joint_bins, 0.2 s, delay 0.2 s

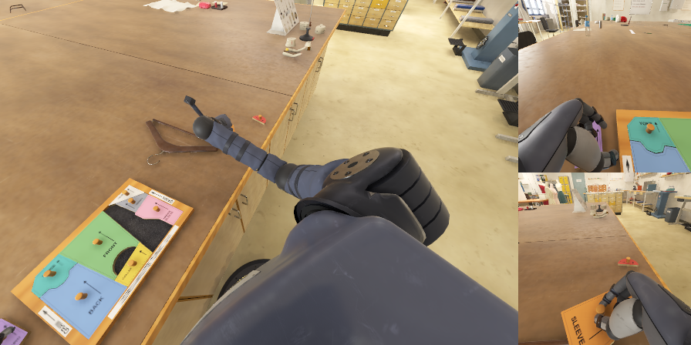R joints 31 19 -23 89 -19 -91 116, 657 -322 84, 62 1 -79, 1 -100 0, 2, tips 15 34 124, 16 57 125, 6 44 67, -10 40 59, -21 40 54. L joints -21 38 27 117 45 -56 51, 459 431 74, 39 -45 -80, -76 -65 0, 24, tips 15 -20 125, 15 -74 125, 6 -44 74, -10 -40 66, -21 -39 59. Torso joints 674. Base. Camera 101 -50 594, 41 -39 -82, -69 -72 0

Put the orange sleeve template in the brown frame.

117 139 124 147 151 147 107 0 128 128 129 128 128 128 128 129 127 128 129 127 128 129 127 130 125 124 122 123 132 127 62 128 128 128 128 128 128 128 128 128 128 128 128 128 128 128 129 128 128 128
